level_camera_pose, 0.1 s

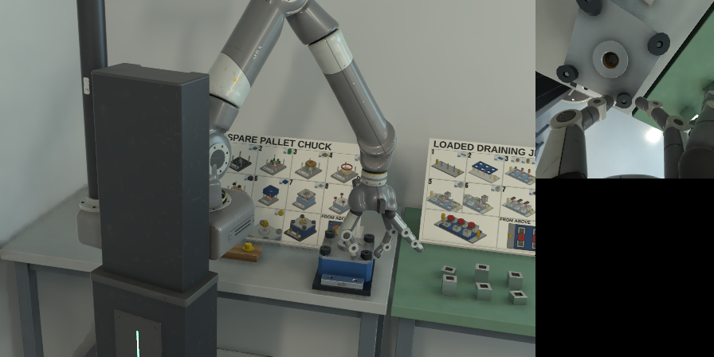R 263 728 1532, 0 100 0, 97 0 24, 36, tips 0 -31 176, 30 125 157, 0 28 178, -30 122 159. Base. Camera 1575, 1 34 94, 100 -3 0
R566682633500600500597500524036t500500500i500500500m500500500r500500500 B500500500

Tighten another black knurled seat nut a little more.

R566682633500600500597500524030t500505500m500495500r500502498
